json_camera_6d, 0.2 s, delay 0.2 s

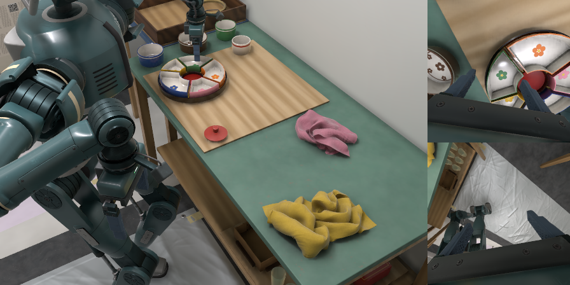R -154 122 854, 3 73 68, -23 67 -71, 110. L -57 -343 1704, 3 73 69, -6 69 -72, 90. Base. Camera 994, -3 -73 -68
{"right": {"position": [-0.154, 0.122, 0.854], "rotation": [0.973, 0.134, -0.189, -0.229, 0.667, -0.709], "gripper": 0.110}, "left": {"position": [-0.057, -0.343, 1.704], "rotation": [0.998, 0.021, -0.064, -0.061, 0.686, -0.725], "gripper": 0.090}, "base": [0.000, 0.000, 0.000]}

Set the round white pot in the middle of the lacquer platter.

{"right": {"position": [-0.153, 0.122, 0.855], "rotation": [0.973, 0.134, -0.188, -0.229, 0.667, -0.709], "gripper": 0.110}, "left": {"position": [0.028, -0.392, 1.747], "rotation": [0.998, 0.019, -0.066, -0.061, 0.684, -0.727], "gripper": 0.090}, "base": [0.000, 0.000, 0.000]}
